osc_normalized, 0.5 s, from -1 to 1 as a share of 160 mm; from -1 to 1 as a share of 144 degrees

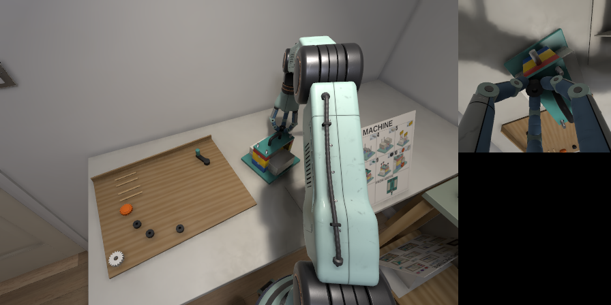R 416 -417 136, -10 10 -99, -50 86 13, 20, tips 0 -18 147, 15 10 147, -16 9 146. Base. Head -39 48. Camera 34 161 721, 52 -42 -74, -63 -78 0

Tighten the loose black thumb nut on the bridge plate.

[-0.001, -0.002, -0.002, -0.040, 0.040, -0.392, 0.93, 0.000, 0.015, -0.010, -0.013, -0.009, -0.010, 0.009, -0.020, -0.003, 0.000, 0.000, 0.000, 0.000, 0.000]
